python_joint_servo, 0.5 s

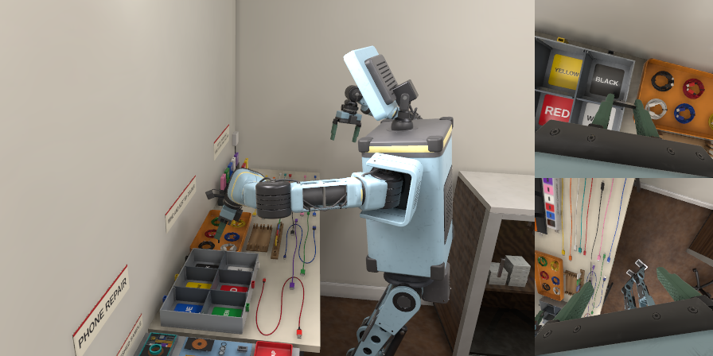R joints 92 84 -55 113 -75 106 -107, 346 -432 340, 9 15 -98, -63 -76 -17, 110. L joints 101 48 -103 96 -112 71 -105, 549 304 136, 34 14 -93, 36 -93 -1, 35. Torso joints 508. Base. Camera -210 1465 872, 42 -84 -35, -89 -45 3
right.servo_j([1.606, 1.459, -0.962, 1.968, -1.307, 1.855, -1.874])
right.gripper.move(0.110)
left.servo_j([1.758, 0.836, -1.804, 1.680, -1.956, 1.241, -1.829])
left.gripper.move(0.035)
torso.move(0.508)
base.move(0.000, 0.000, 0.000)

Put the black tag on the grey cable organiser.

right.servo_j([1.607, 1.460, -0.961, 1.968, -1.306, 1.856, -1.874])
left.servo_j([1.703, 0.778, -1.767, 1.264, -1.841, 1.118, -2.186])
left.gripper.move(0.025)
